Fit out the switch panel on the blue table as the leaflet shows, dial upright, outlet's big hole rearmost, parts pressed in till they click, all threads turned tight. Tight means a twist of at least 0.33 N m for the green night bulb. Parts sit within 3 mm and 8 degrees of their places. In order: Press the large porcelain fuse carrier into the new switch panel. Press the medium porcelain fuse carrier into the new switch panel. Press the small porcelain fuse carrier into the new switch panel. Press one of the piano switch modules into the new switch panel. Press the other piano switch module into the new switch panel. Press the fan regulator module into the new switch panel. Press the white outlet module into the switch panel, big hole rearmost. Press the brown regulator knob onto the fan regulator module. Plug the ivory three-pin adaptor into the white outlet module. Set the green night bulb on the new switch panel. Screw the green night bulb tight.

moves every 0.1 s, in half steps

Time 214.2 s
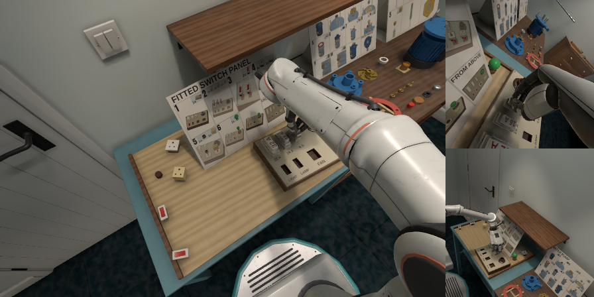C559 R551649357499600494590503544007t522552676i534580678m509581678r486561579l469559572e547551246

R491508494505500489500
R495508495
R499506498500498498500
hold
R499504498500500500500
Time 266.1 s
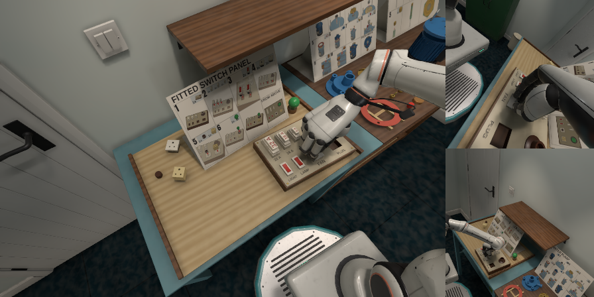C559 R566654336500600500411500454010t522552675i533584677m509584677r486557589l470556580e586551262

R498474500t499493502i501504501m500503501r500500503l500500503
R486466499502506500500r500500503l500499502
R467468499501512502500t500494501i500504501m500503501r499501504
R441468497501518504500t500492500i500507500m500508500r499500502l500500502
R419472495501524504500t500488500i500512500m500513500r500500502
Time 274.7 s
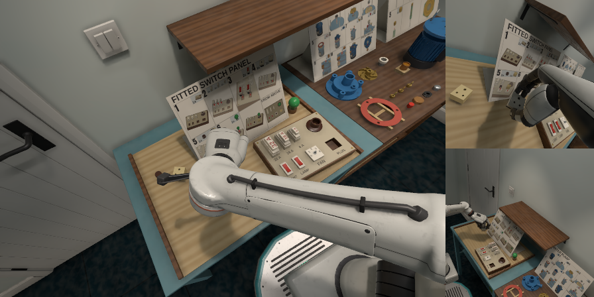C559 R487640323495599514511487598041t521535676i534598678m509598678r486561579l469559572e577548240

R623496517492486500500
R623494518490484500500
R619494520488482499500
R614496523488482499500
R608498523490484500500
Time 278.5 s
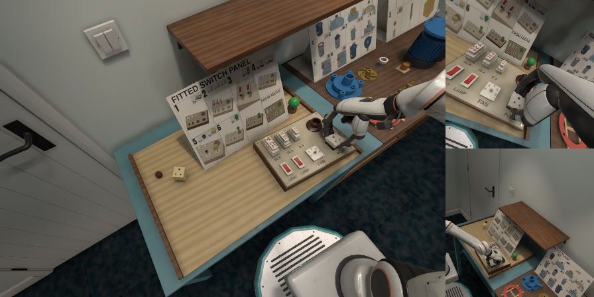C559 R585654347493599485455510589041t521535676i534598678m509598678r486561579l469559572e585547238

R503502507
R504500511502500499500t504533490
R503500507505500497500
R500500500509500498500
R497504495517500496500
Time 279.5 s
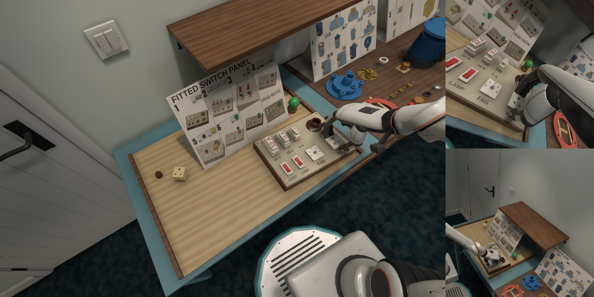C559 R585656347498600503456496590041t521534676i534597678m509597678r486561579l469559572e582548228

R498500500500500500500
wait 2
R500502498
R500506498t503526493i498488497m499489496
Rt501509498i499496499m500496499
R498502500t500499500i500501500m500501500
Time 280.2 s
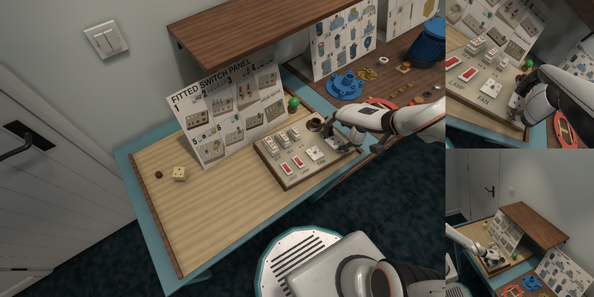C559 R585657347498600503456496590042t521534676i533598678m509598678r486561579l469559572e582548228

Rt500498500i500501500
Rt500498500i500501500m500501500
Rt500498500i500502500m500502500
Rt501496500i500504500m500504500r500499502l500499502
hold
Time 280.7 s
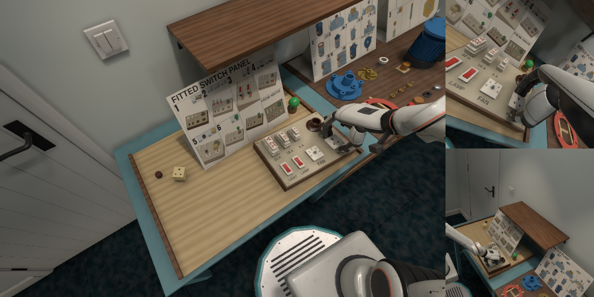C559 R584657347498600503456496590048t521531676i534601678m509601678r486561580l468559573e582548228

Rt501496501r500497508l501497507
Rr500498505l501499504
Rr500498509l501498507
R500500498r500499507l501499506
R500496498r500499506
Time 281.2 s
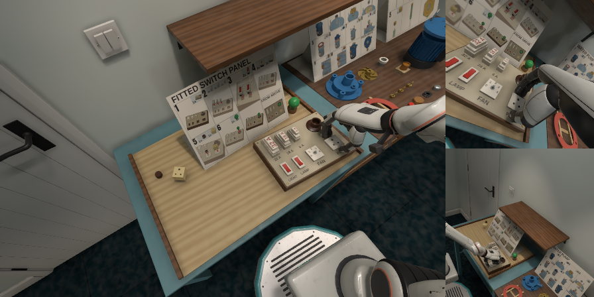C559 R584657347498600503456497590052t521530677i534603678m509603678r486557591l469556582e582548228

R500482498499502498500
R500470498495502497500t500503500i500496500m500496500
R500474500t500510500i500491500m500491500
R502486500t500513500i500487500m500487500
Rt500513500i500488500m500488500
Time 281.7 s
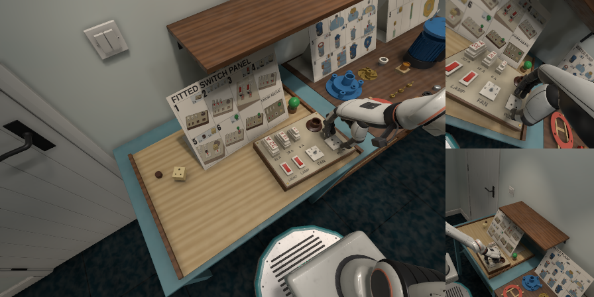C559 R584652346499600501456499590036t521537677i534594678m509594678r486557593l470556584e582548226

Rt500505500i500493500m500494500
Rt500504500m500497500
Rt500502499i500498499m500498499
Rt500508498i500496499m499496498r500500498l501500498
R500500500t500502500i500500499m499500500r500500501l500500501
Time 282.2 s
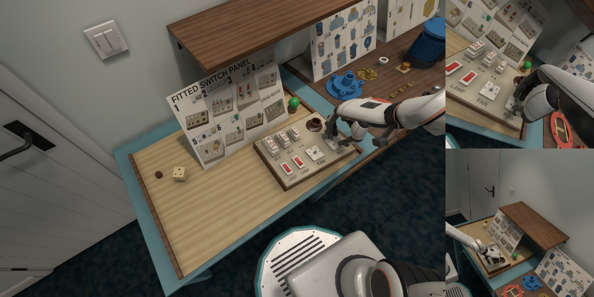C559 R585652346499600500456499590018t522546676i534586678m509586677r486557593l470556584e582548226

Ri500501500r500500501l500500501
R500502500m500502501
R500510500
R500520498
R500522498
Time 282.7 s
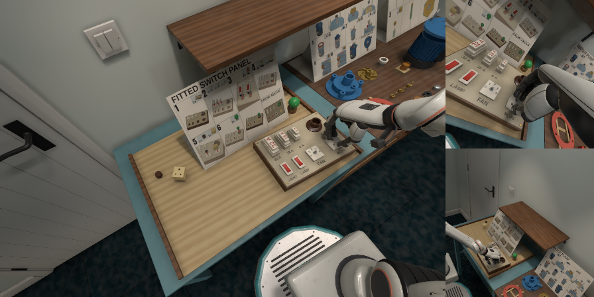C559 R585654346500600500456500590020t522546677i534587678m508587678r486557594l469556585e582548227

R498520500
R500524498i500501501
R500530498m501501501
Rt500502499i500503501m501502501
R501530496i501504502m501503501
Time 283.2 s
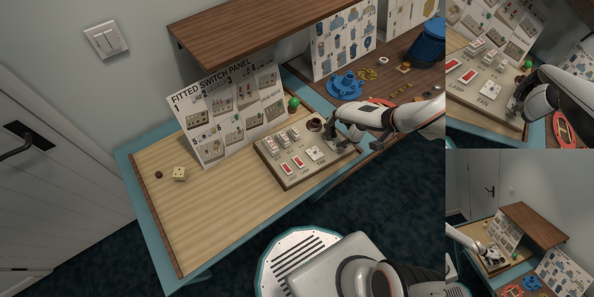C559 R584655347499600502457498590020t521544677i533584677m509585677r486557594l469556585e582547228

Rt500503499i501505502
Rt500504499i501506502m500504502
R501528496t500505499m500504502
R501514496i501507503
R501498496t500505499i501507503m500504502
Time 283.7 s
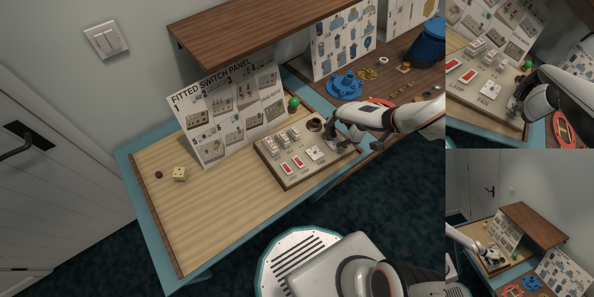C559 R584655346499600502456498590020t521545677i533585677m509587677r486557594l469556585e582548228

R500486498t500505499i501507503
R496474501t500501500
R484470500499496498500t500498501i500498499m500499500
R467472499500494498500t500495501i499498498m500500499
R443474497500490500500t500492500i499502498m500504499
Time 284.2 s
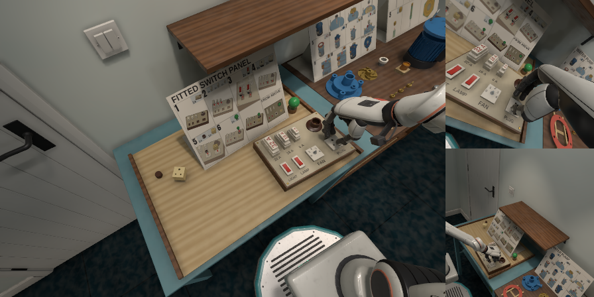C559 R581649346500600501454499589021t521546677i534589679m509589679r486557594l469556585e582548224

R421472494500488500500
R403474492500486498500i500503500
R392474489502484500500
R384476485501484502500
R385476481501484502500
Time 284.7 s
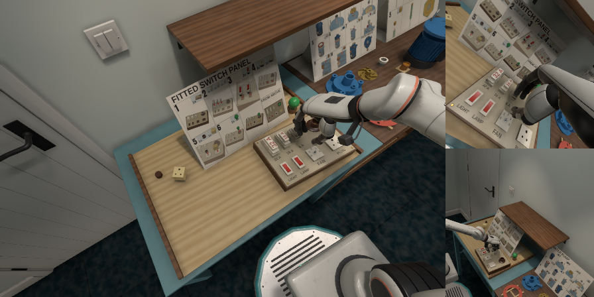C559 R554642344502600501443500582032t521540676i533593678m509593678r486557594l469556585e586549221

R383476481501484502500
R384478479501484502500
R384482479501484502500
R382482479501484504500
R381482480501484504500
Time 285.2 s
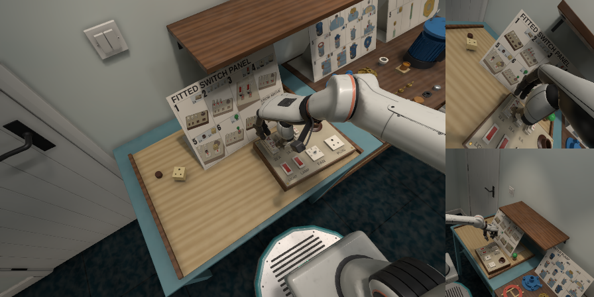C559 R522637339502600503431500573032t521540676i533593678m509593678r486557594l469556585e590548226

R384484479501486504500
R382488479501486504500
R384490477501488504500
R384492477501490504500
R381496474501490504500
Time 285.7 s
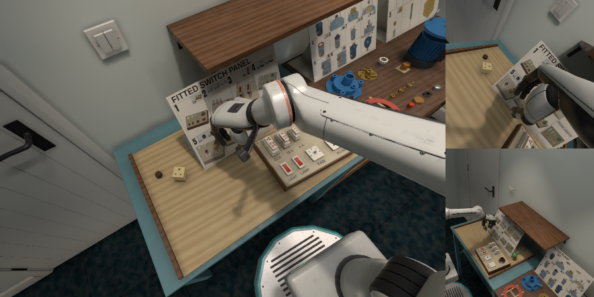C559 R490633333502600504423499564032t521540676i533593678m509593678r486557594l469556585e584547237

R385502475501490504500
R385508475501492504500
R387516476501492504500
R389522476501494504500
R390530480499496506500
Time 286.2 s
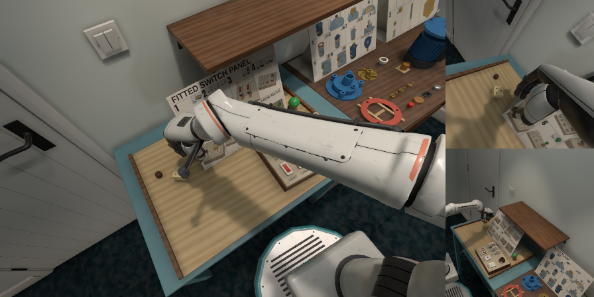C559 R458636327501600505419498558032t521540676i533593678m509593678r486557594l469556585e568550249

R392540487499496506500
R395554500499496506500
R406562509499496506500
R427564512499496506500
R448558512499498506500
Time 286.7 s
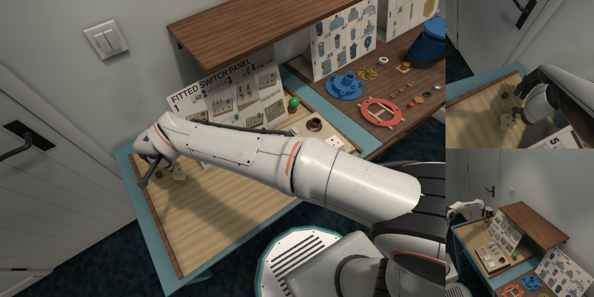C559 R433649326500600503417498555032t521540676i533593678m509593678r486557594l469556585e547559259

R467544511
R481530510
R492518506499500504500
R497510503
hold
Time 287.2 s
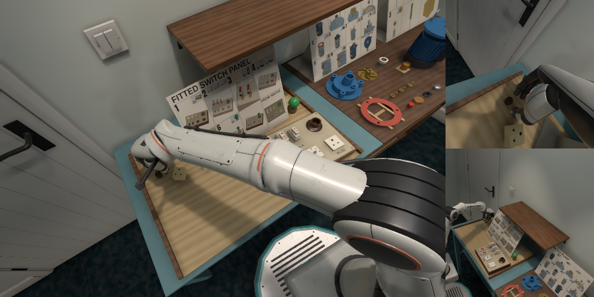C559 R425659328498600501416497555032t521540676i533593678m509593678r486557594l469556585e541563263

hold
hold
hold
R502498500
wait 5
R504496499
hold
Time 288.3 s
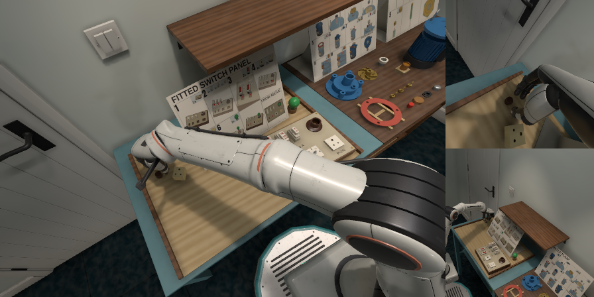C559 R425659328497600502416497555032t521540676i533593678m509593678r486557594l469556585e541563263

R504496501
hold
hold
R496504493
R489512485
R487524485
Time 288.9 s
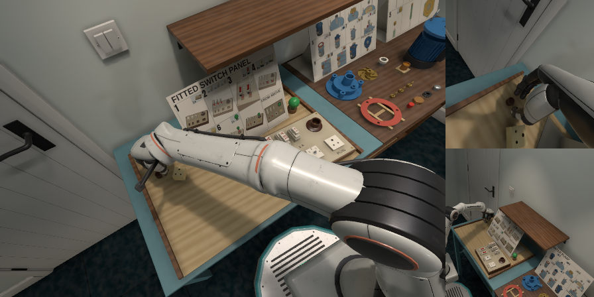C559 R424661327498600501417497555032t521540676i533593678m509593678r486557594l469556585e540564263

R489528487
R496524493
R500514498
hold
hold
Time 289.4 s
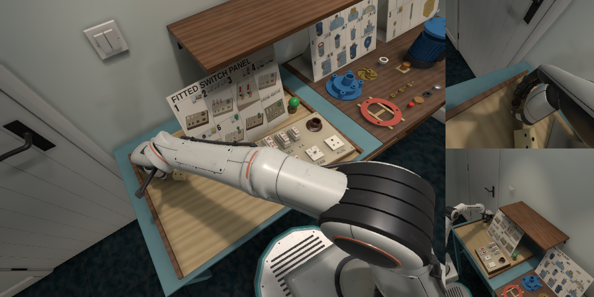C559 R422666326498600502416497555032t521540676i533593678m509593678r486557594l469556585e538565263

hold
Rt500505500i500495500m500495500
hold
R502498499t500505500i500495500m500495500
Rt500504500i500495500m500495500
Ri500495500m500495500
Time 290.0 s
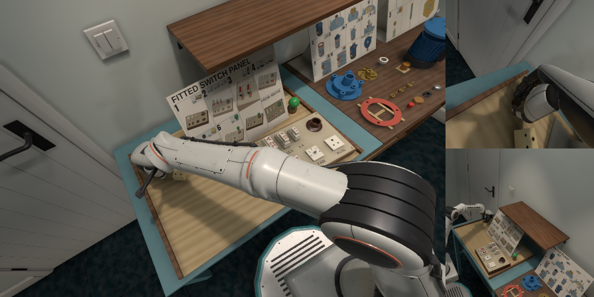C559 R422666326497600502416497555020t521545676i533587678m509587678r486557594l469556585e538565263

Rt500500501i500494500m500495500
Rt501506499i500497499m500498499r500500499
Rt502519494i499493497m499493496r500500496l501500497
Rt504532488i497488494m499488493l501501496
Rt504532487i497485494m499486493r500500496
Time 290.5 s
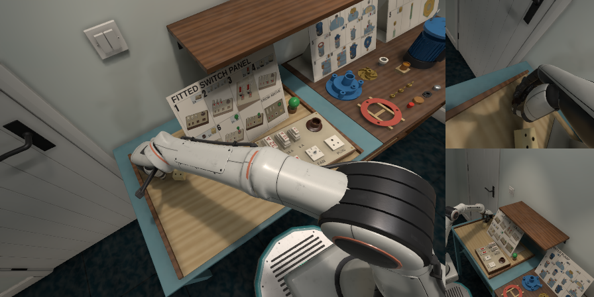C559 R422666326497600502416497555015t522548676i534584678m509584677r486557591l470556582e538565263

Rt503531488i497483494m499484493r500500496l501501496
Rr500500496
Rr500501496l501501497
Rr500501496l500501497
hold
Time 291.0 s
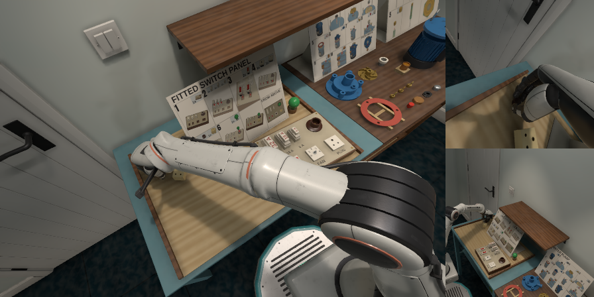C559 R422666326497600502416497555013t522549676i534584678m508584677r486558585l470557577e538565263

R502490499r499501496l500501497
R504478499
R511460496r499501497l500501497
R522442493
R542430487r500502499
